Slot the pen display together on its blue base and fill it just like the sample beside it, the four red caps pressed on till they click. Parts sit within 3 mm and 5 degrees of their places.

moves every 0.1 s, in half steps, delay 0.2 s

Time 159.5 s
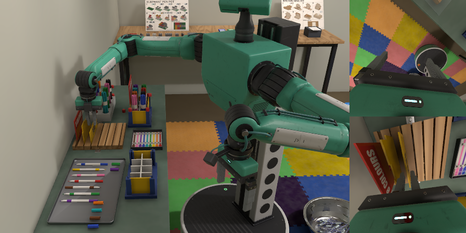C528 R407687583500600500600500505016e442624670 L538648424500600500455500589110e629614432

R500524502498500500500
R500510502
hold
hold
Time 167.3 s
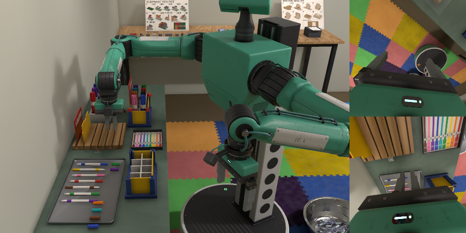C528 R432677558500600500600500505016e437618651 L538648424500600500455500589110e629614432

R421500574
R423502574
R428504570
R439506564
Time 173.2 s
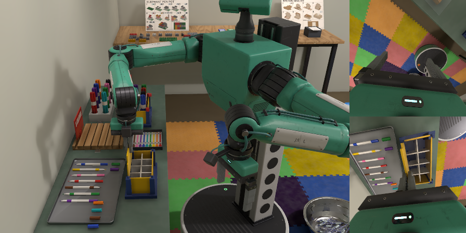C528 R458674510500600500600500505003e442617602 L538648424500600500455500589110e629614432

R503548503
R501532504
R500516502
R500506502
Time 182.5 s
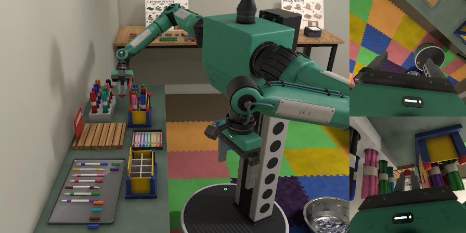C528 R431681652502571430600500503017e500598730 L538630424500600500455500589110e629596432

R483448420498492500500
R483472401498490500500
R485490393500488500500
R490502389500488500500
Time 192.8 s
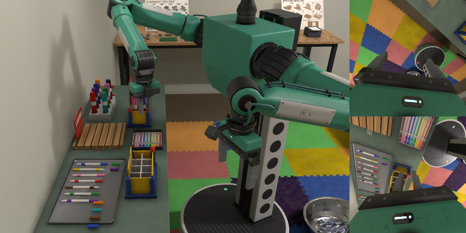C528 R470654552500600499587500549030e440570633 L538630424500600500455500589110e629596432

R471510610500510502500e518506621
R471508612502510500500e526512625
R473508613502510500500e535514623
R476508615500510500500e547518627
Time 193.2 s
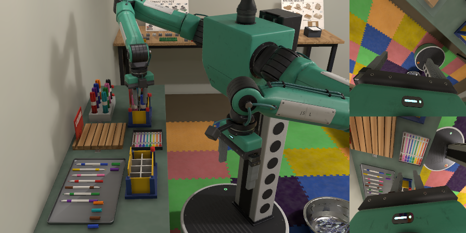C528 R463655575500600499590501543030e443571659 L538630424500600500455500589110e629596432

R480510614500510500500
R482510615500510500500
R486508614502510500500
R488508614502510500500
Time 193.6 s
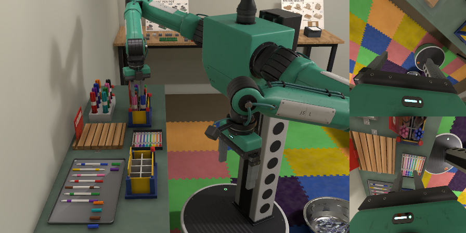C528 R458656599500600499593500536030e452576686 L538630424500600500455500589110e629597432

R488508614502510501500
R493510617502510501500
R495510616502510500500
R499508615500510500500
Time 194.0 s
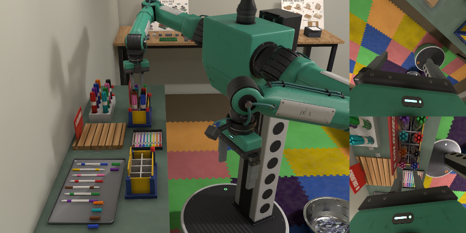C528 R455658623500600499596500529030e470588711 L538630424500600500455500589110e629596432

R499508615500510500500
R503508616502510500500
R505508616502510501500
R507508616502510501500e617564524
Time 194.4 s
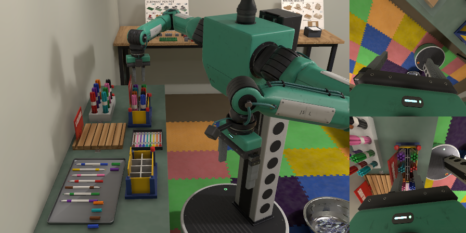C528 R455659647500600499598500522030e496604728 L538630424500600500455500589110e629596432

R511508615502510500500
R513508614502510500500
R515510616502510500500e600514507
R517514615502510500500e591502503
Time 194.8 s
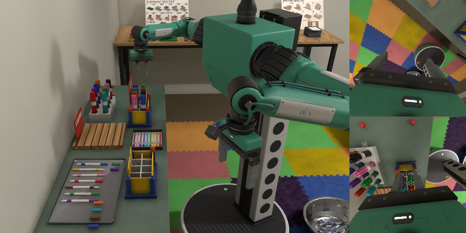C528 R457660670500600499599500515030e522618734 L538630424500600500455500589110e629596432

R518526611502510501500e586504498
R520544600502508501500e574512493
R517570582500506500500e557514490
R512590561500504500500e541512492
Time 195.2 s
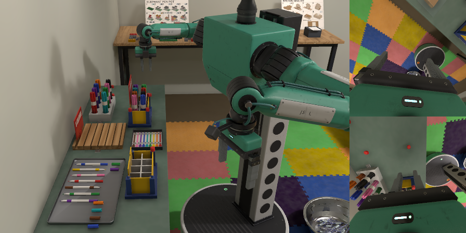C528 R461664693500600499600500508030e543621734 L538630424500600500455500589110e629596432

R508602535e521508495
R504606518502502501500e505508497
R502596508e500510498
R502578501e493510497
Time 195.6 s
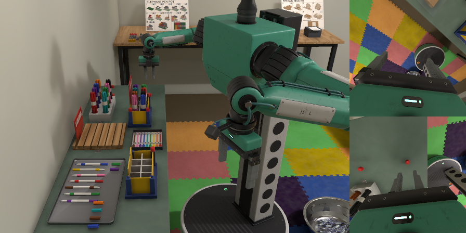C528 R463683704500600499600500506030e552623733 L538630424500600500455500589110e629596432

R502556500e494506499
R502540500e496504499
R500522500
hold
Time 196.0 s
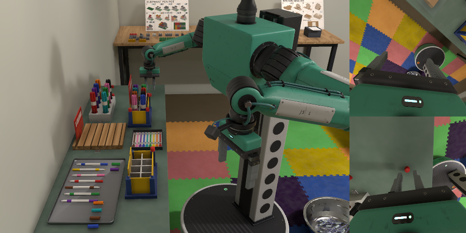C528 R463698705500600500600500505030e551626732 L538630424500600500455500589110e629596432

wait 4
R502502500
hold
hold
hold
R500526500
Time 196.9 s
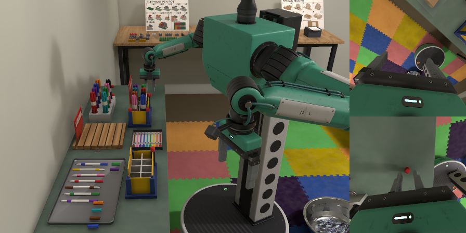C528 R463700705499600500600501505030e550626732 L538630424500600500455500589110e629596432

R498546500500500498500e490506500
R499540502
R499520502
R502508501
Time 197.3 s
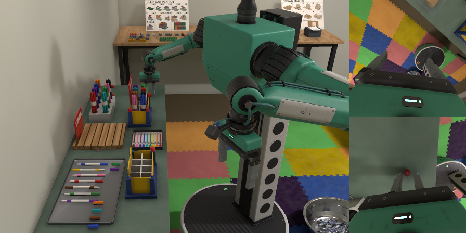C528 R463705704500600500600500505030e549627732 L538630424500600500455500589110e629596432

hold
R502502500
R500502500500500500470
hold
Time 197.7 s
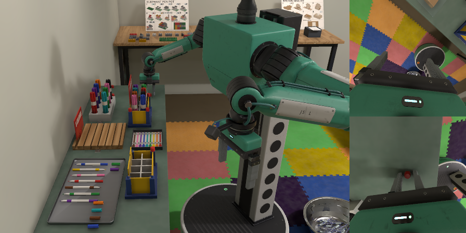C528 R463707705500600500600500505030e548627732 L538630424500600500455500589110e629596432

hold
hold
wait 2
R502478501
R500450502e517490502
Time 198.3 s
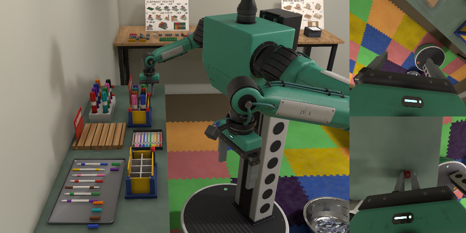C528 R463707705500600500600500505017e548627732 L538630424500600500455500589110e629596432

R500420500e521486503
R502404500e515484503
R501394498500500500500e511480504
R500392492e503484503
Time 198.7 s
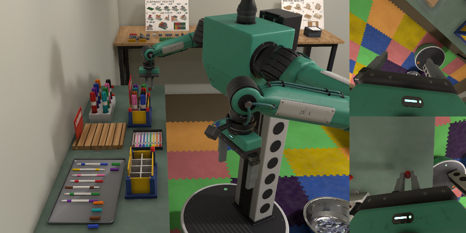C528 R463694705500600500600500505017e550626732 L538630424500600500455500589110e629596432

R500396475e489486505
R500406455e475484508
R498428431e457488508
R497450410e440488508
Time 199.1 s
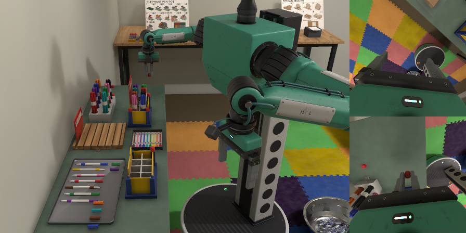C528 R463672701500600500600500505017e551623733 L538630424500600500455500589110e629596432

R496474396e430490508
R496490390e415480506
R498500389e408476503
R498502389e399474497
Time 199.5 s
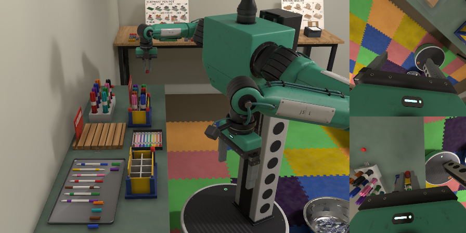C528 R462662682500600500600500505017e540620735 L538630424500600500455500589110e629596432

R498502387e387464492
R498502387e375452483
R497504385e365446470
R496504388
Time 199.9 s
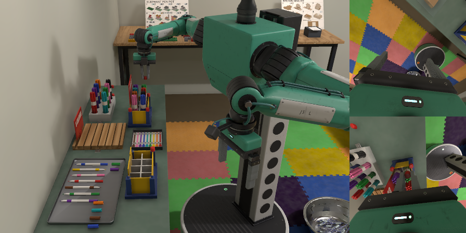C528 R462662658500600501600500505017e519614734 L538630424500600500455500589110e629596432

R496502388
R498502387498500500500
R497502385
R496502386
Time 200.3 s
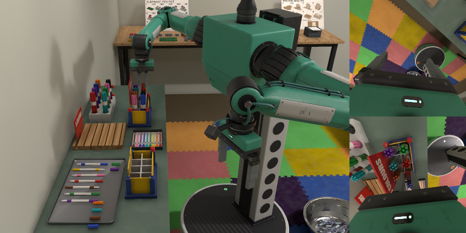C528 R461663635500600501600500505017e490601725 L538630424500600500455500589110e629596432

R496502386
R496502386e401452379
R496504386e414456381
R496502388e428464377
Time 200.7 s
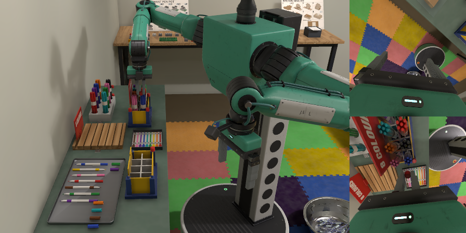C528 R460663611500600501600500505017e463589704 L538630424500600500455500589110e629596432

R498502387e438472379
R496502388e450480376
R496502388e460484384
R496502390e470486382
